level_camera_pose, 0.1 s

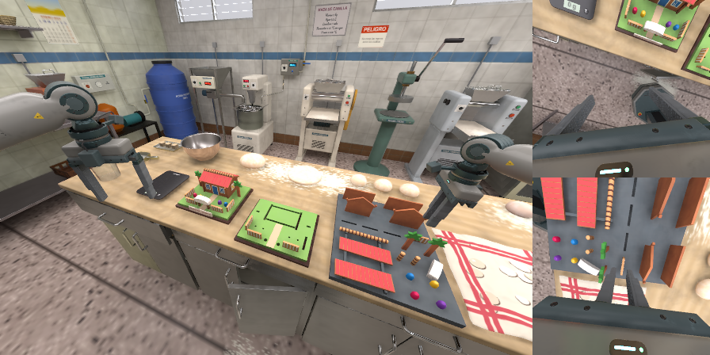R 549 457 405, -1 100 0, 38 1 93, 24. L -410 342 398, 0 100 0, 100 0 9, 128. Base. Camera 595, 0 58 82, 100 0 0
R637614351499600500538501593024 L398585349500600500600500509128 B500500500

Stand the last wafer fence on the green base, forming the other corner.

R640627352500600500537500593024 L397585350
